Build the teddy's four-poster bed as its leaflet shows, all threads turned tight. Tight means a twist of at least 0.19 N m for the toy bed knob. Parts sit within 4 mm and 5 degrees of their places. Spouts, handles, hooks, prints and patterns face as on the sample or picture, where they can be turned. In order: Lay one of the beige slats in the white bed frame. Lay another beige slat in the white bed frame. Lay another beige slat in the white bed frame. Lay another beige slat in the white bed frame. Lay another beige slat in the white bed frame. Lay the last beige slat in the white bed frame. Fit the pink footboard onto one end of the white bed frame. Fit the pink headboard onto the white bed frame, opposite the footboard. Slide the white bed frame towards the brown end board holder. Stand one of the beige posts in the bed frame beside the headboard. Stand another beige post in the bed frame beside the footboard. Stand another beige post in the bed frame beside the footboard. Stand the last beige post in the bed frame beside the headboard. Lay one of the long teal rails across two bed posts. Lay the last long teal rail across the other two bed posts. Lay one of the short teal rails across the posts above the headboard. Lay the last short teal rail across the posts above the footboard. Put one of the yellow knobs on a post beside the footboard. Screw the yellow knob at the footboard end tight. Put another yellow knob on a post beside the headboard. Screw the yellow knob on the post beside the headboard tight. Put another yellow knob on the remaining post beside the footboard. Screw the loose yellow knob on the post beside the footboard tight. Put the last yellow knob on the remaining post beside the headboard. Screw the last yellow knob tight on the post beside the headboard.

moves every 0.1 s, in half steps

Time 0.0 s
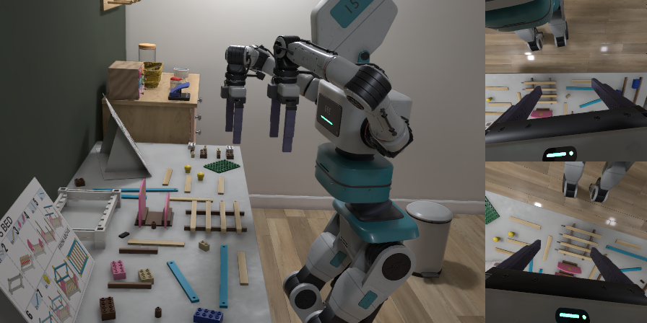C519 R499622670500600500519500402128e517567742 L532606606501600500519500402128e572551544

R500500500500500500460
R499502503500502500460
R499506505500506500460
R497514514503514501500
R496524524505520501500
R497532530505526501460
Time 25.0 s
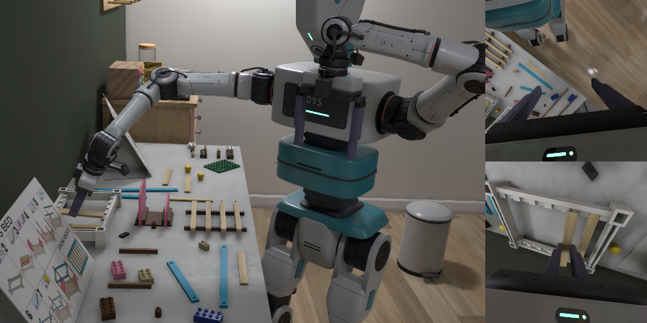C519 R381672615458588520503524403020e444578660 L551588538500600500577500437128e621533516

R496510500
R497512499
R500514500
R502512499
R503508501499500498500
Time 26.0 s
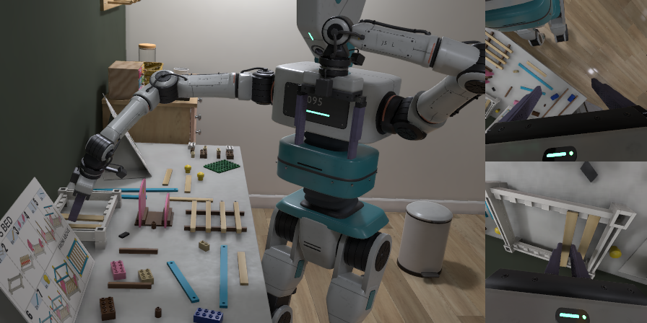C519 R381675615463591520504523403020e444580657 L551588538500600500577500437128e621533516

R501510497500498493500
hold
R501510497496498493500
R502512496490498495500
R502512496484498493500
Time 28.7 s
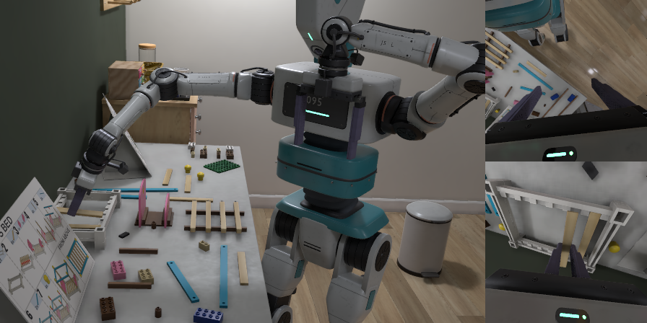C519 R381671615459589520503523403020e444579660 L551588538501600500577500437128e621533516

hold
hold
hold
R500504500
R499508498501500497500
R499512498
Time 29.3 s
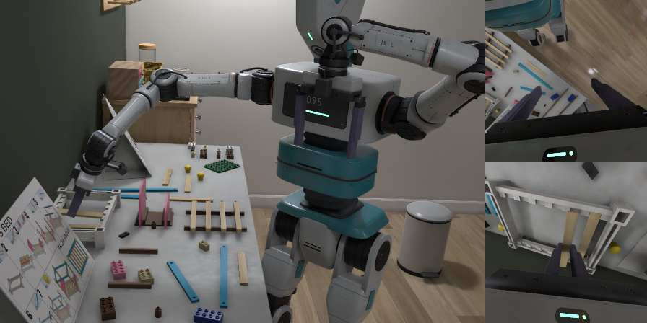C519 R380672615460589520504523403020e444579659 L551588538500600500577500437128e621533516

R499516498501500497500
R500516500
R502512499e499498491
R502508499499500498500
R504506500501500497500
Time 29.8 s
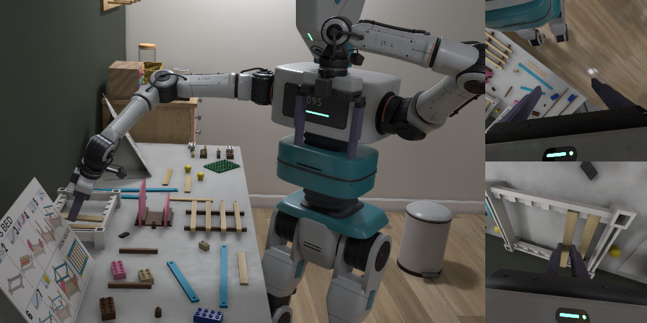C519 R381675615461590520504523403020e444580657 L551588538500600500577500437128e621533516

R503506501501500495500
R500506500500500493500
R500506500499500491500
R500506500500500493500
R499504498
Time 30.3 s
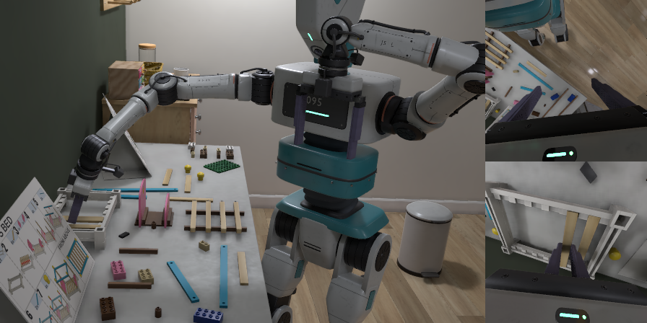C519 R381677615467592520505523403020e444581655 L551588538500600500577500437128e621533516

hold
R501500497496500500500
R501500497490500499500
R499502498486500499500
R499504498483500499500
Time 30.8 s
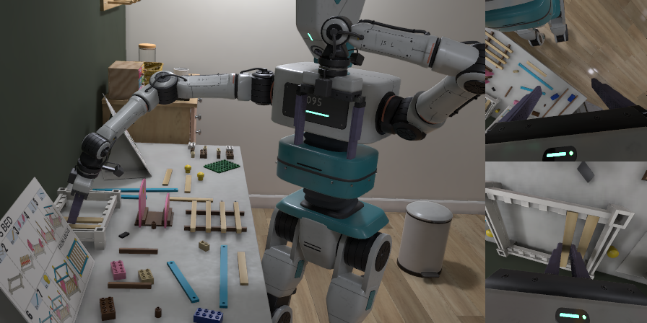C519 R381677614467594513505516401020e444581658 L551588538500600500577500437128e621533516

R500504500480500498500
R500504500478500499500
R501504502481500500500
R501504502487500498500
R500502500495500499500
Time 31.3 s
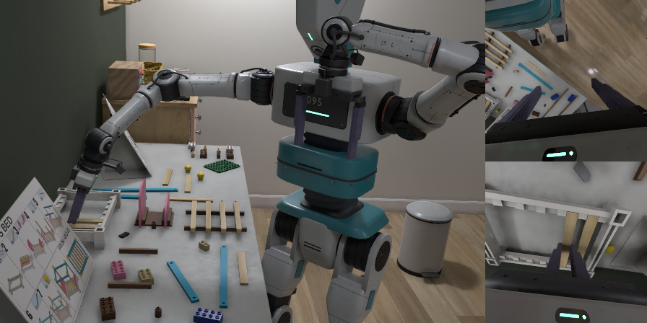C519 R381678614468595498506500400020e445581668 L551588538500600500577500437128e621533516

R500502500497500499500
hold
hold
R500502500502500499510
hold
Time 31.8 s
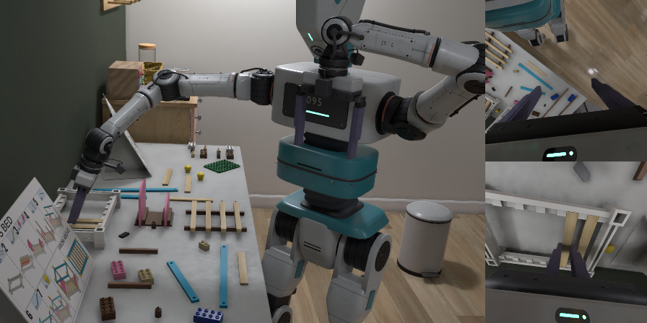C519 R381678614468595498506500400020e445581669 L551588538500600500577500437128e621533516

hold
R500502500499500498500
hold
hold
R503492501
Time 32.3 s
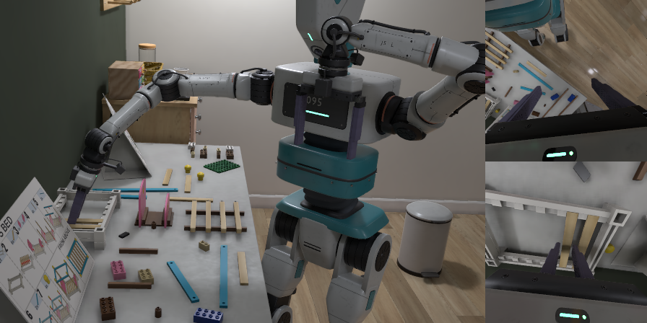C519 R381678614468595498506499400030e445581668 L551588538500600500577500437128e621533516

R505484501
R513472499500502500500
R524464497499504498511
R541460491496510498500
R563466485495518496500
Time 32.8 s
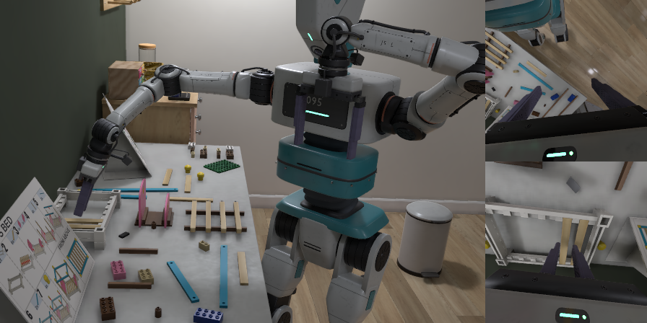C519 R388670613469595497500497400030e445578674 L551588538501600500577500437128e621533516

R582474476494526494500
R592482470493530492500
R598488469492534491500
R600490468492536491500
R601490467492534491500e497490490 Le500500500
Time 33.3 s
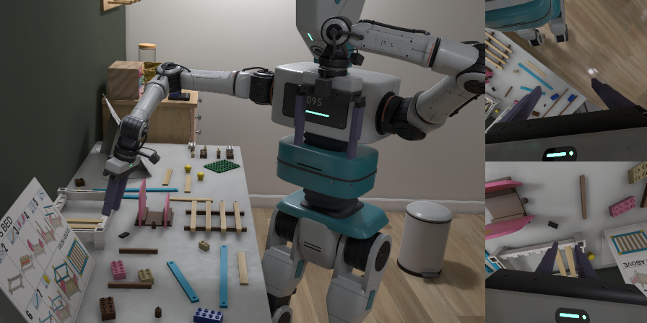C519 R414665605475597499470491405041e446576676 L551588538501600500577500437128e621533516

R601492467492534491500e496490486
R600494468492536491500e495498480
R601498467492536491500e494502475
R602500468492536491500e494500464
R602502468495536491500
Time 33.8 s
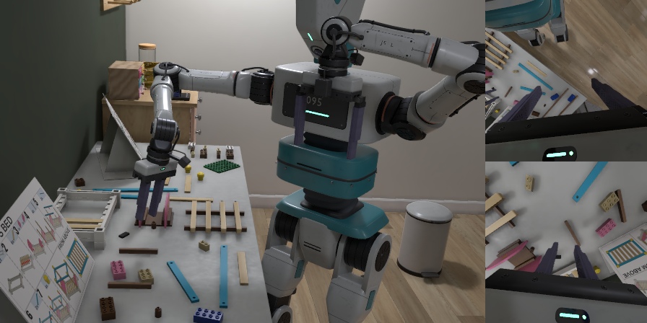C519 R442664596482598499440488421041e445575669 L551588538501600500577500437128e621533516

R601502467495536491500
R601502467495534491500
R600502468495534491500
R601504469495536491500e499504437
R600510468497536490500
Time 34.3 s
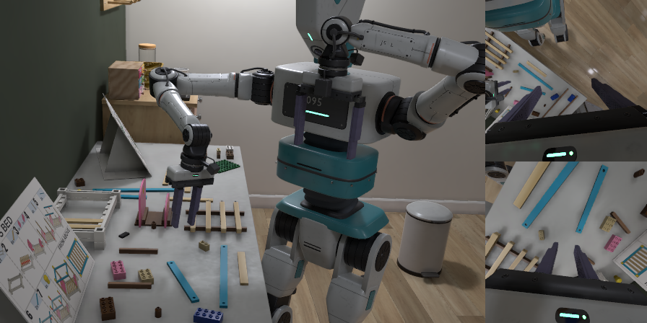C519 R469665588489599499417490445041e444577654 L551588538501600500577500437128e621533516

R598518469497536490500
R598526469498536492500
R595532468498536492500
R595534468498536492500
R593534469498536492500
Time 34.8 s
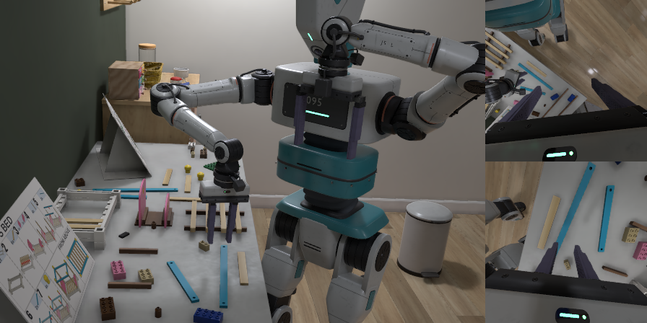C519 R496673579496600501403496475041e448585634 L551588538501600500577500437128e621533516

R586530471498532492500e529530436
R573526477499528494500e527528448
R551520483498520497500e520524467
R532512490498512497500
R514504496
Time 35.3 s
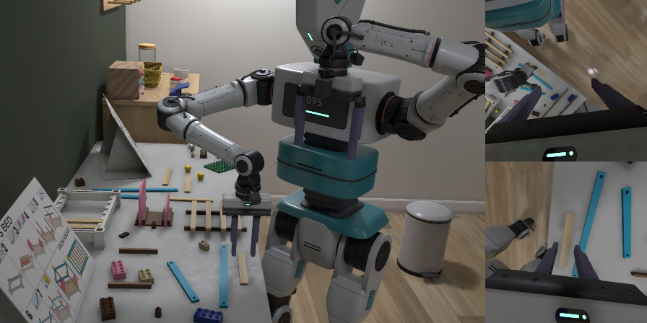C519 R511678575500600500400500495041e454592621 L551588538501600500577500437128e621533516

R503500498
R500500500500500500500
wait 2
R500506500
R498512501
R498520501
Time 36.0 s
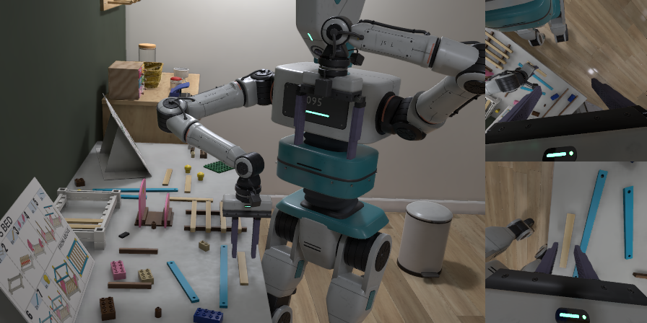C519 R510680575500600500400500495041e454593621 L551588538500600500577500437128e621533516

R499528498
R501532497
R499530498
R498526501
R500520500
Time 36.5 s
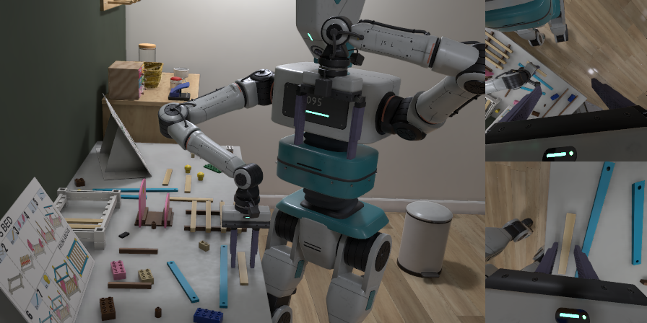C519 R510687574500600500400500495041e456597621 L551588538500600500577500437128e621533516

R502514499
R500508500
R498504501
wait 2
R500500500500500500460
R500500500500500500460
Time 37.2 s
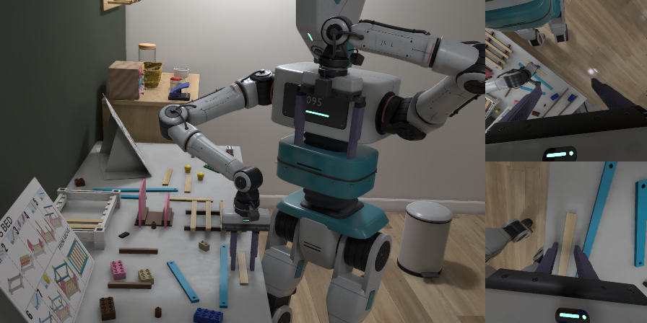C519 R510689574500600500400500495041e456598621 L551588538500600500577500437128e621533516

R500500500500500500460
hold
R500500500500500500469
hold
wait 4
R500492500
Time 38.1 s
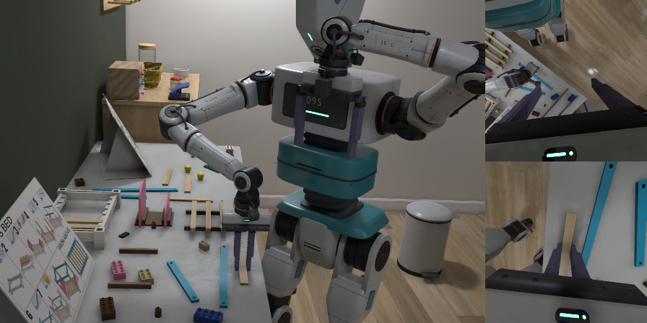C519 R510689574500600500400500495021e456598621 L551588538500600500577500437128e621533516

R500484500
R497472499500502500500
R493462500500504500500
R475456501500508500500
R453458503498514501500
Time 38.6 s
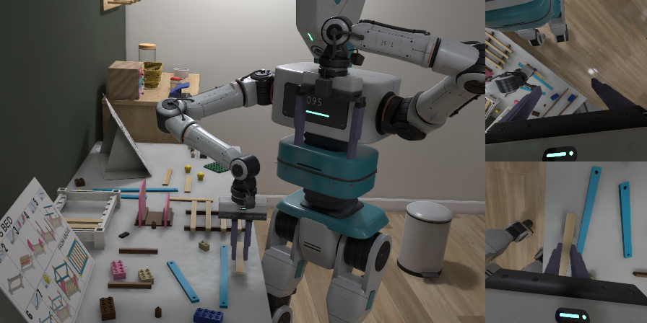C519 R508681574500600500400500498021e454594623 L551588538500600500577500437128e621533516

R428464504496522500500
R409470504496528500500
R400472505496530500500e473472570
R395474505496530500500e477470570
R394476506496532500500e481474570
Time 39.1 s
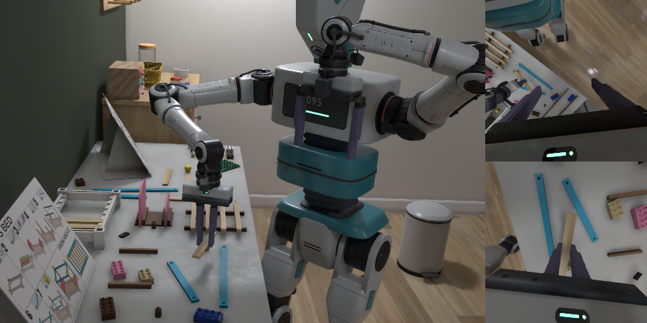C519 R481672576499600495403501526021e446587641 L551588538500600500577500437128e621533516

R395476508496532500500
R397480516496532500500
R398486524496532500500
R400492532493532500500
R402496539493532500500
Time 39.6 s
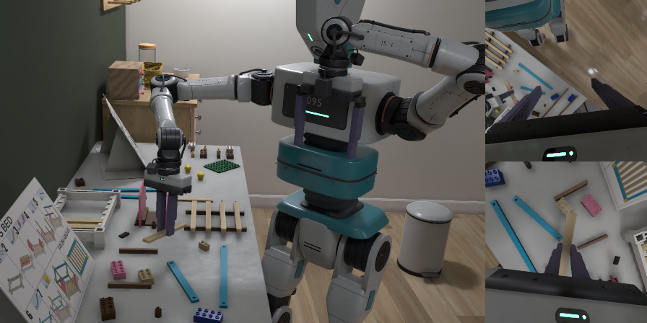C519 R453668582498599490416504554021e444583659 L551588538500600500577500437128e621533516

R403500545495532499500
R401500546495532499500
R401500546495530499500e507492547
R404500546495530499500e507488538
R404500546493532497500
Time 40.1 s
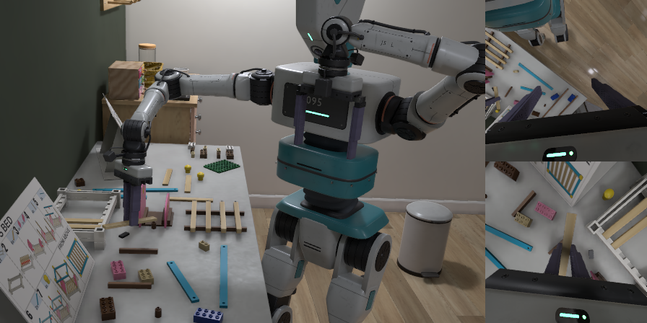C519 R429668593497599486433509574021e446581674 L551588538500600500577500437128e621533516

R406500550493532497500
R410500557495532496500
R415498561493532497500
R420500569493530497500
R425500576495530496500
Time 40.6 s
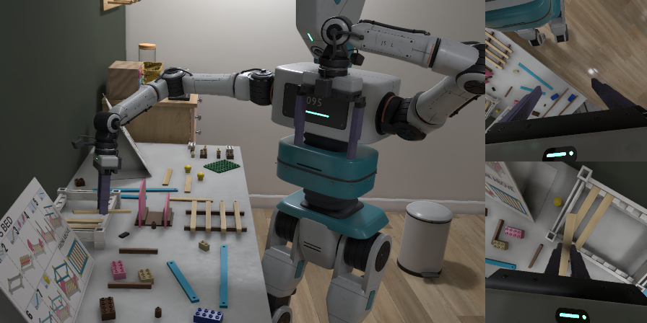C519 R403668611496598480461517590021e448582682 L551588538500600500577500437128e621533516

R428500579494532494500
R428500579492532495500
R431502575493530497500
R437506569496526498500
R451514553496520498500
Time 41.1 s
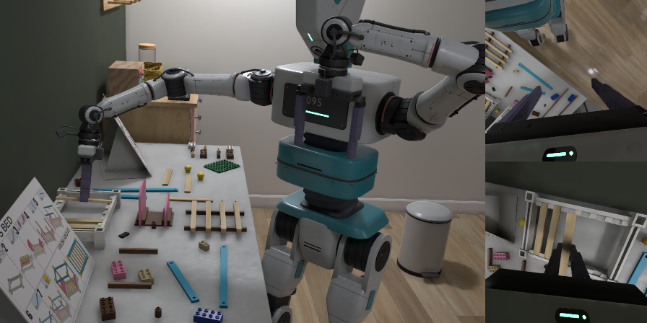C519 R385668631495597476488523596021e450582686 L551588538500600500577500437128e621533516

R466520537499514498500
R481520519500508500500
R494516506500504500500
R500508500
R500502500
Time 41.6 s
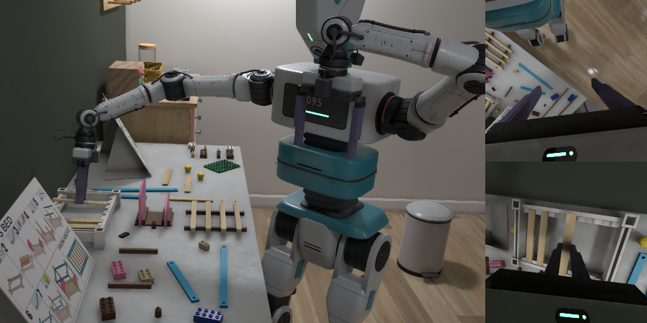C519 R381672635494597475493524597021e449584684 L551588538500600500577500437128e621533516

hold
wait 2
R500504500
R500506500502500499500
R500510500
R500514500
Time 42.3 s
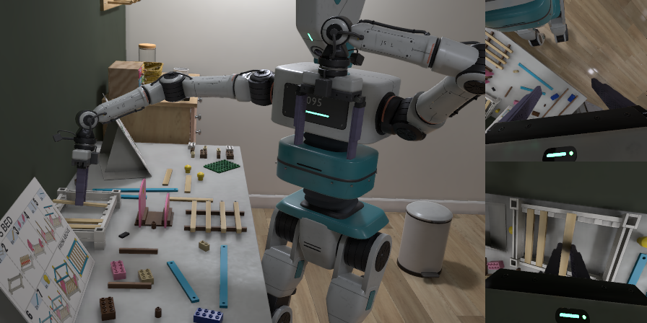C519 R381674635495597476493523597021e449585683 L551588538500600500577500437128e621533516

R503514501
R503512501
R503508501502500499500
R503506501501500497500
R502504499501500495500
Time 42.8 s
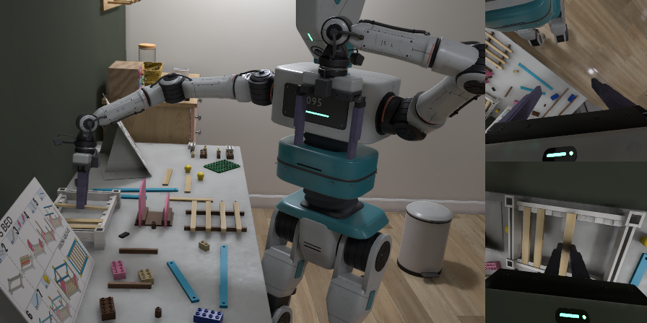C519 R382677635496597477493523597021e448586682 L551588538500600500577500437128e621533516

R500506500500500493500
R500506500500500493500
R500506500500500493500
R500502500
R499500503
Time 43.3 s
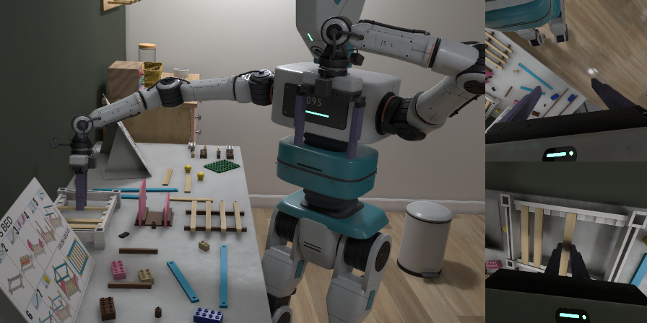C519 R382678635502597477495523597021e447588676 L551588538500600500577500437128e621533516

R499500503505500501500
R499502503510500501500
R501502502514500501500
R499502503517500501500
R498504501520500502500e490492468
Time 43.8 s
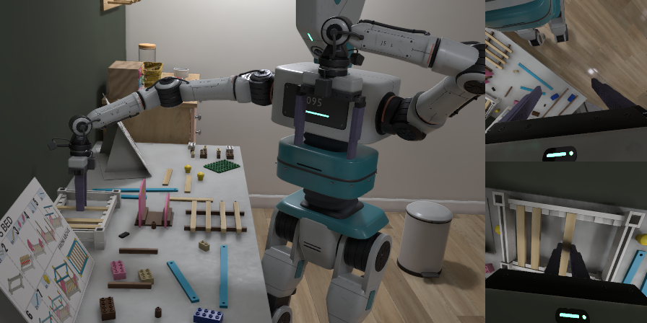C519 R382678635501599489494511599021e446588673 L551588538500600500577500437128e621533516

R500506500522500501500
R500504500519500500500
R500502500514500501500
hold
hold
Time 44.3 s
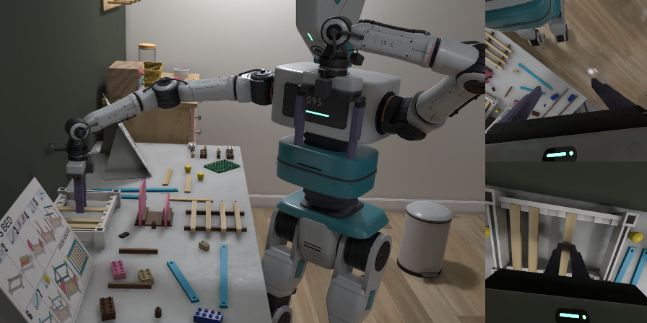C519 R382679635500600501494499600021e445587666 L551588538501600500577500437128e621533516

hold
R500500500500500500510
hold
hold
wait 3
R500494500
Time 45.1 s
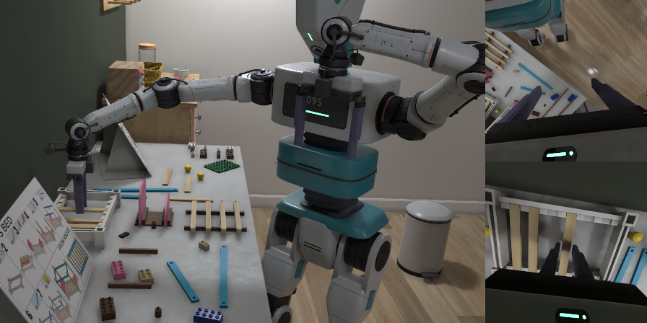C519 R382679635500600501494499600031e445587666 L551588538500600500577500437128e621533516

R500486500
R502472499
R506460499501498497511
R521448496501496495500
R537444492504492491500
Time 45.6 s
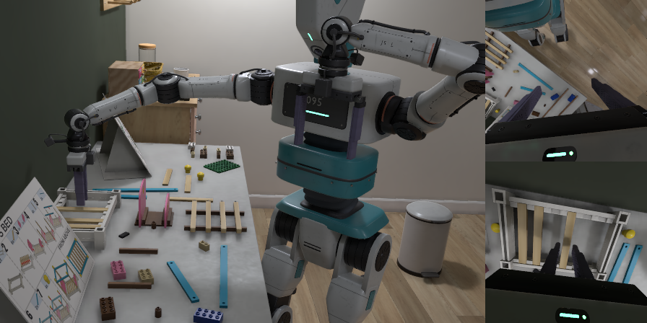C519 R384670635502600502493498600031e445583670 L551588538501600500577500437128e621533516

R556444487507488484500
R572446484509484480500
R580446485508482479500
R580446485508482479500
R572450484508484479500
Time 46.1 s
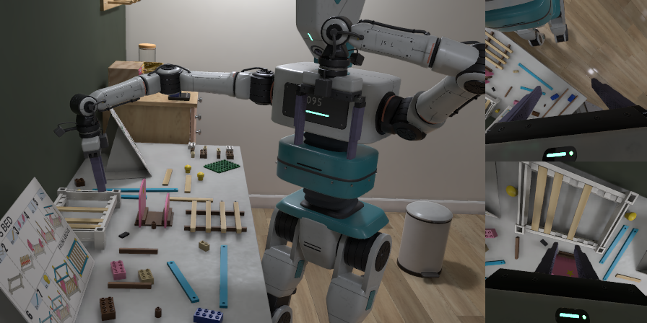C519 R402655631517598510478494597042e446577674 L551588538501600500577500437128e621533516

R562456486507486481500
R546470491505490485500
R527482495504494491500
R512492497
hold
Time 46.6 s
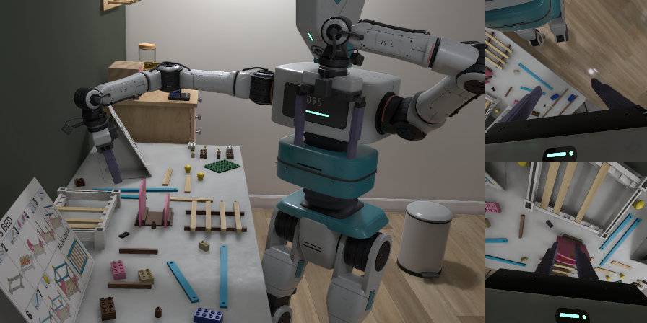C519 R412648629525595516469492595042e445576673 L551588538501600500577500437128e621533516

hold
hold
B500500499
B500500492
B500500479
R499500503 L498500501 B500500465
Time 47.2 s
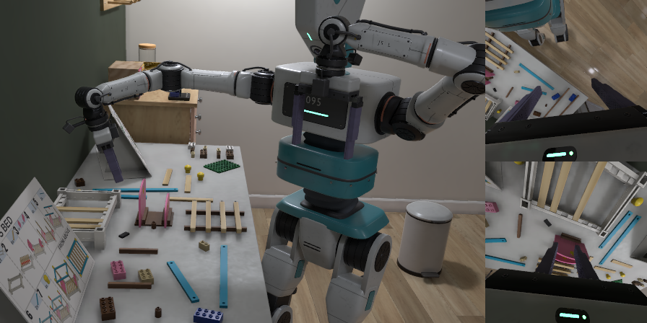C519 R413648631526595516471492595042e447576677 L549588538500600500576500435128e618533515

R500502504 B500500451
B500500441
R499500503 L498500501 B500500433
B500500429
R501500502 B500500427
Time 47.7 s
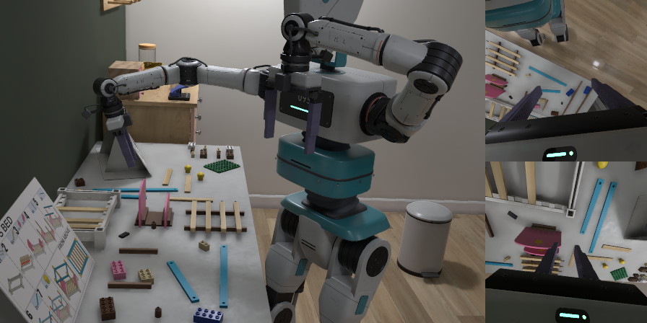C519 R418648670529595509494492600042e461576705 L529588547501600500559500419128e591533508

B500500430
B500500436
B500500444
R499500498 B500500455
B500500468
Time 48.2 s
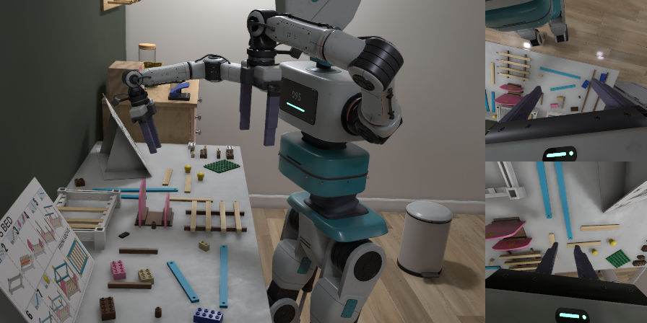C519 R432648705530595502517492598042e482576729 L512588560501600500539500408128e564533508

R498498497 L502500499 B500500483
R500498496 L502500496
hold
hold
hold
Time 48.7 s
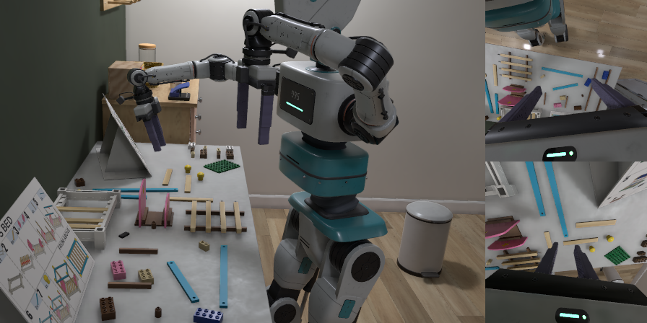C519 R434648709530595502520492598042e485576732 L510588562501600500536500407128e560533508

hold
R506508494499498498500
R513518487497496495500
R526534477497494490500
R537546468496490486500
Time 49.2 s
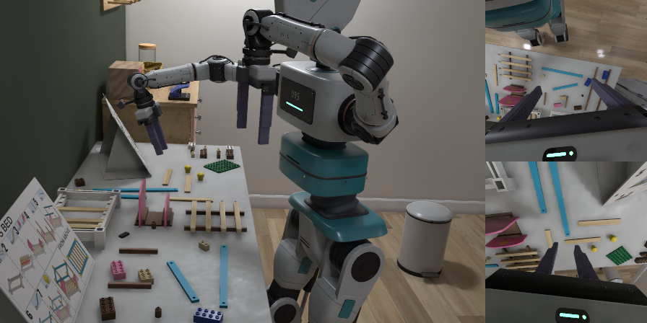C519 R437652706534594501517493598042e484577731 L510588562501600500536500407128e560533508

R546560460494488483500
R553568456493488481500
R555570452493486481500
R554568453493486481500
R550562458492488484500
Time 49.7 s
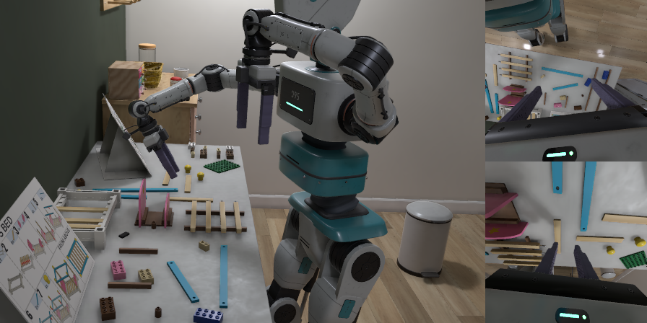C519 R451670694550587501503496600042e480585725 L510588562501600500536500407128e560533508

R542552465493490485500
R529536475495492489500
R517522485497496495500
R508510493499498498500
hold
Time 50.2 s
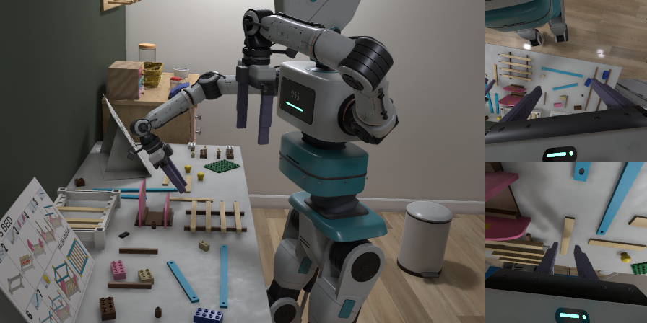C519 R458678689557582502497500600042e478590721 L510588562501600500536500407128e560533508

hold
hold
hold
R503504501
R506510499
R513516499
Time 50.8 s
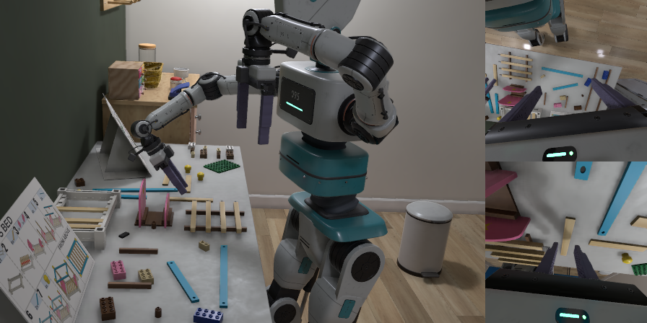C519 R459680688557582502497500600042e478590721 L510588562501600500536500407128e560533508

R518522499
R517524501
R517522501
R516520500
R512516500
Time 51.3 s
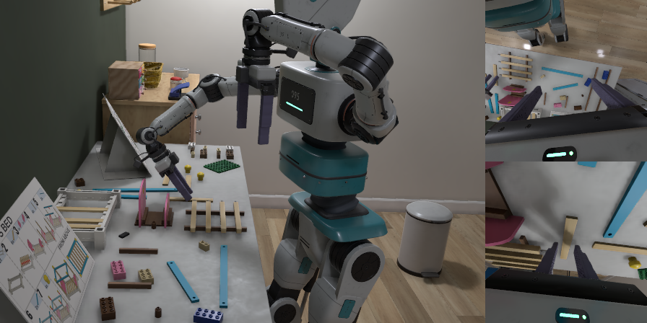C519 R464686688557582502497500600042e480592722 L510588562501600500536500407128e560533508

R507512500
R504508500
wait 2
R500500500500500500460
R500500500500500500460
R500500500500500500460
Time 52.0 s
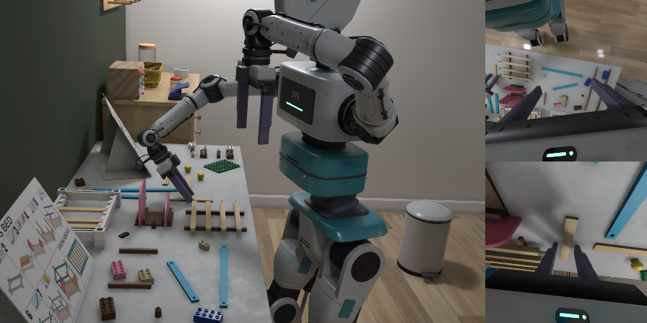C519 R465687688557582502497500600042e480593723 L510588562501600500536500407128e560533508

hold
R500500500500500500464
hold
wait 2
R500494500
R500484500
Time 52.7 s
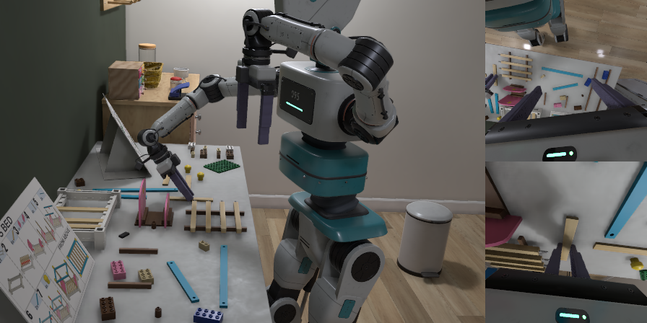C519 R465687688557582502497500600020e480593723 L510588562501600500536500407128e560533508

R500472500498500501500
R497462499498498501500
R490456499495492503500
R480458498491486505500e499474505
R471466499486478508500e497476502
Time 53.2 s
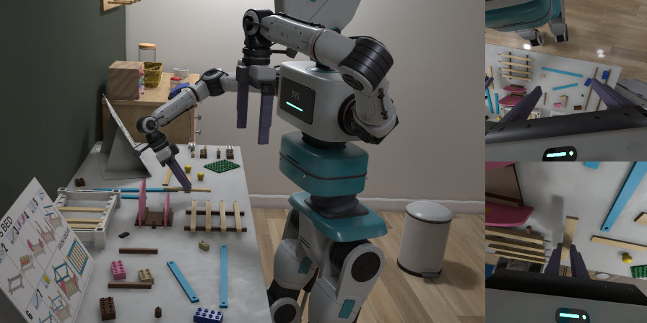C519 R462676688554584502489505599020e481588726 L510588562501600500536500407128e560533508

R465472496484474512500e499486503
R462476495482472513500
R462478495482470513500
R459480494482470513500
R458478493483470515500
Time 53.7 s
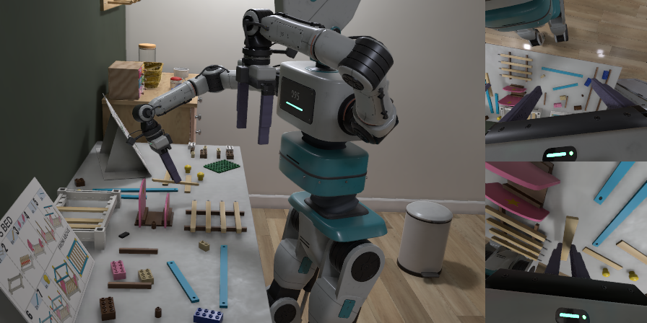C519 R451670687543590501461518590020e481585726 L510588562501600500536500407128e560533508

R461478493482470516500
R461478493482470516500
R459476494482472513500
R458476493482470513500
R460478492483470515500
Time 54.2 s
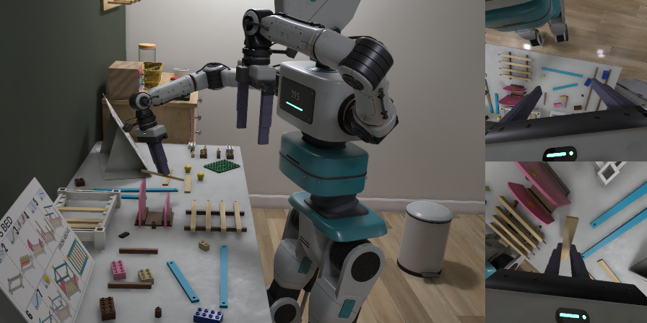C519 R441664685532595496437524574020e481582727 L510588562501600500536500407128e560533508

R461478493486470515500
R459476494487468517500
R461478493489468516500
R462482491489468516500
R459484487490468518500
